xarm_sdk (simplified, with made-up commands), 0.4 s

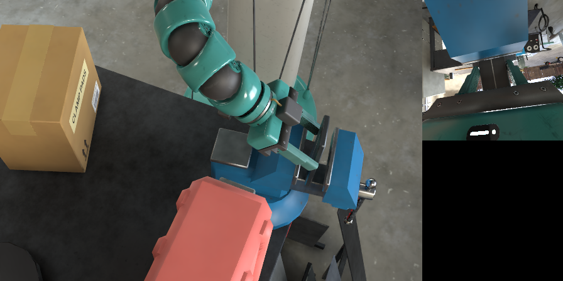R 635 300 206, -12 75 -65, -99 -15 0, 60. Camera 1091 314 973, -45 -20 -87, -39 92 -1
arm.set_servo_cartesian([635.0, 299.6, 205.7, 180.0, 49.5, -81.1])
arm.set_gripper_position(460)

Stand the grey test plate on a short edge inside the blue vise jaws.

arm.set_servo_cartesian([634.7, 300.1, 200.4, 180.3, 49.5, -80.8])
arm.set_gripper_position(631)
